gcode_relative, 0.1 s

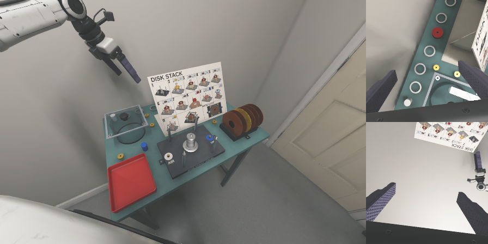R 501 -306 1297, 64 77 -3, -77 63 -6, 128. L 619 409 1120, 38 -14 -91, -34 -94 0, 128. Base. Head 15 45. Camera 149 20 1368, 69 18 -71, 25 -97 0

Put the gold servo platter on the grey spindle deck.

T1 G91 G1 X18.3 Y-11.1 Z-12.2 A13.3 B9.1 C-2.9 S128.0
